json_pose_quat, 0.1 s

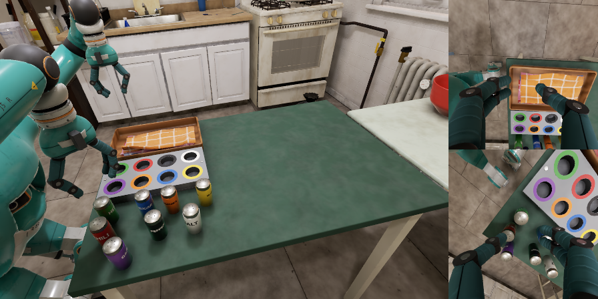R 394 -125 145, 0 -1 -100, 71 71 -1, 54, tips 0 -36 146, 12 35 146, -12 35 147. L 382 282 179, 0 0 -100, 100 1 0, 40, tips 0 29 145, 12 -28 147, -12 -28 146. Base. Camera 621 -524 480, 12 78 -61, 98 -20 -6
{"right": {"position": [0.394, -0.125, 0.145], "rotation": [0.000, -0.384, -0.924, 0.004], "gripper": 0.054, "thumb": [0.000, -0.036, 0.146], "index": [0.012, 0.035, 0.146], "middle": [-0.012, 0.035, 0.147]}, "left": {"position": [0.382, 0.282, 0.179], "rotation": [0.002, 0.705, 0.709, 0.000], "gripper": 0.040, "thumb": [0.000, 0.029, 0.145], "index": [0.012, -0.028, 0.147], "middle": [-0.012, -0.028, 0.146]}, "base": [0.000, 0.000, 0.000]}

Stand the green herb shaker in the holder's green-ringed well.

{"right": {"position": [0.388, -0.123, 0.133], "middle": [-0.012, 0.035, 0.146]}, "left": {"position": [0.383, 0.282, 0.179], "thumb": [0.000, 0.029, 0.146], "middle": [-0.012, -0.028, 0.147]}}
